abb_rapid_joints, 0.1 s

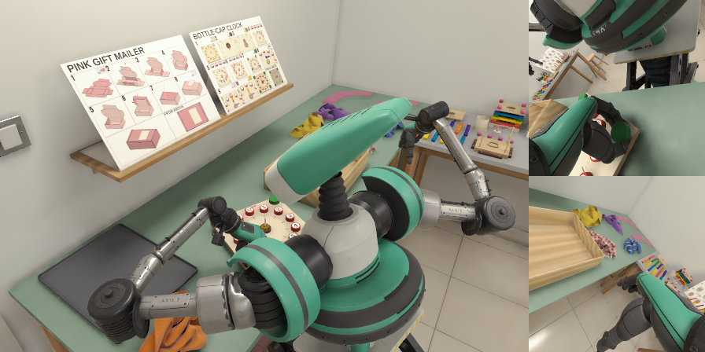R joints 125 139 -68 126 -101 95 -151, 223 -587 206, 1 2 -100, 65 -76 -1, 96, tips 15 -12 123, 21 106 124, 4 106 125, -13 107 122, -28 104 102. L joints 90 51 -76 129 113 -75 -56, 315 49 48, -1 -1 -100, 64 77 -1, 30, tips 14 -23 124, 24 -68 125, 5 -68 125, -10 -43 56, -22 -42 51. Torso joints 134. Base. Camera -239 528 824, 61 -57 -55, -68 -73 1
T_ROB_R: MoveAbsJ [125.3,138.6,-67.8,125.7,-101.2,95.2,-150.6], vmax, fine, tool0;
T_ROB_R: g_MoveTo 96.0;
T_ROB_R: Set_thumb [15.0,-12.0,123.1];
T_ROB_R: Set_index [21.1,105.7,124.2];
T_ROB_R: Set_middle [4.0,106.3,125.3];
T_ROB_R: Set_ring [-12.5,106.7,121.6];
T_ROB_R: Set_little [-28.1,104.4,102.2];
T_ROB_L: MoveAbsJ [89.6,51.2,-76.4,128.8,113.2,-74.7,-56.1], vmax, fine, tool0;
T_ROB_L: g_MoveTo 30.4;
T_ROB_L: Set_thumb [14.4,-22.8,124.1];
T_ROB_L: Set_index [24.3,-68.4,125.3];
T_ROB_L: Set_middle [5.4,-68.1,124.9];
T_ROB_L: Set_ring [-10.2,-43.0,56.1];
T_ROB_L: Set_little [-22.0,-42.0,50.9];
Set_torso [134.3];
Set_base [0.0,0.0,0.0];

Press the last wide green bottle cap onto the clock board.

T_ROB_R: Set_thumb [14.9,-12.0,123.1];
T_ROB_L: MoveAbsJ [89.8,51.3,-75.8,128.4,114.5,-75.2,-56.2], vmax, fine, tool0;
T_ROB_L: g_MoveTo 25.9;
T_ROB_L: Set_thumb [14.4,-21.8,124.1];
T_ROB_L: Set_index [24.3,-69.4,125.3];
T_ROB_L: Set_middle [4.4,-68.1,124.9];
T_ROB_L: Set_ring [-10.4,-43.3,56.0];
T_ROB_L: Set_little [-21.3,-41.1,51.5];
Set_base [0.1,0.0,0.0];
